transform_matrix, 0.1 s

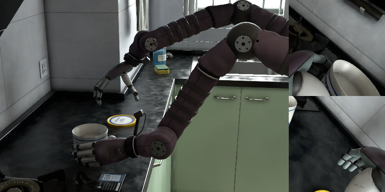R 810 -213 102, 1 4 -100, 92 39 2, 114, tips 15 -31 134, 21 115 137, 4 115 137, -12 116 133, -29 116 115. L 832 90 63, 66 -68 -31, -72 -70 0, 101, tips 15 19 139, 21 -97 141, 4 -96 141, -12 -95 136, -28 -93 121. Camera 494 1206 611, 14 -94 -32, -99 -15 -1
right matrix: -0.394 0.919 0.006 0.810 0.918 0.394 0.038 -0.213 0.032 0.020 -0.999 0.102; gripper: 0.114; thumb: 0.015 -0.031 0.134; index: 0.021 0.115 0.137; middle: 0.004 0.115 0.137; ring: -0.012 0.116 0.133; little: -0.029 0.116 0.115
left matrix: 0.210 -0.718 0.663 0.832 -0.224 -0.696 -0.683 0.090 0.952 -0.005 -0.307 0.063; gripper: 0.101; thumb: 0.015 0.019 0.139; index: 0.021 -0.097 0.141; middle: 0.004 -0.096 0.141; ring: -0.012 -0.095 0.136; little: -0.028 -0.093 0.121

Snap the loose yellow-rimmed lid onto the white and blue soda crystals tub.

right matrix: -0.394 0.919 0.004 0.807 0.919 0.393 0.038 -0.245 0.033 0.018 -0.999 0.067; index: 0.021 0.116 0.137; little: -0.029 0.117 0.115
left matrix: 0.211 -0.719 0.662 0.832 -0.224 -0.695 -0.684 0.090 0.952 -0.004 -0.307 0.063; gripper: 0.085; thumb: 0.013 0.001 0.144; index: 0.020 -0.080 0.141; middle: 0.004 -0.087 0.140; ring: -0.012 -0.090 0.136
